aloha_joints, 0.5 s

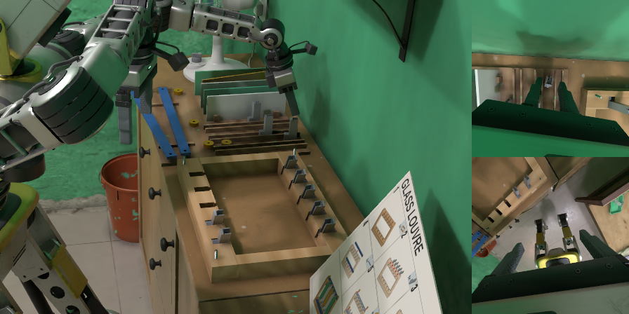R joints 125 21 -82 111 128 -96 94, 278 -24 326, 0 0 -100, 0 -100 0, 110. L joints 103 72 -114 68 -86 62 10, 511 562 109, 33 9 -94, 24 -97 -1, 32. Torso joints 374. Base. Camera 638 -1161 941, -13 86 -50, 98 18 5
[1.803, 1.251, -1.982, 1.186, -1.494, 1.081, 0.166, 0.29, 2.182, 0.365, -1.439, 1.931, 2.232, -1.673, 1.640, 1.00, 0.374, 0.000, 0.000, 0.000]

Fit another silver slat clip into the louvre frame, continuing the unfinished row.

[1.716, 1.235, -1.990, 1.162, -1.474, 0.991, 0.160, 0.29, 2.182, 0.365, -1.439, 1.931, 2.232, -1.673, 1.640, 1.00, 0.374, 0.000, 0.000, 0.000]
